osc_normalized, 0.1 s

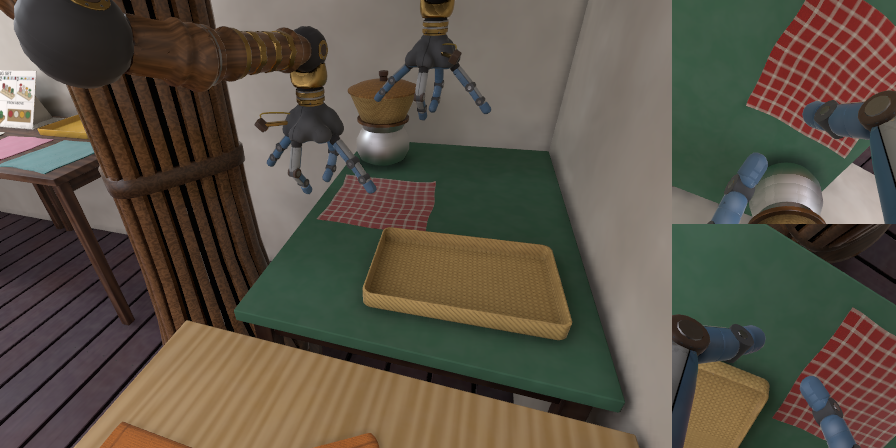R 295 210 177, 0 -1 -100, -30 95 -1, 52, tips 0 -36 179, 146 0 158, 0 35 179, -146 0 158. L 311 565 271, -1 0 -100, 37 -93 0, 53, tips 0 36 179, 145 0 158, 0 -36 179, -146 0 157. Base. Camera 975 -224 565, -69 49 -54, 60 80 -6

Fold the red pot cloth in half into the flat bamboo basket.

[-0.097, 0.108, -0.024, 0.005, -0.009, 0.021, 0.47, 0.000, 0.000, 0.000, 0.000, 0.000, 0.000, 0.000, 0.000, 0.000, 0.000, 0.000, 0.000, 0.001, -0.004, -0.103, 0.000, 0.000, 0.000, 0.46, 0.000, 0.000, 0.000, 0.000, 0.000, 0.000, 0.000, 0.000, 0.000, 0.000, 0.000, 0.000, 0.000, 0.000, 0.000]
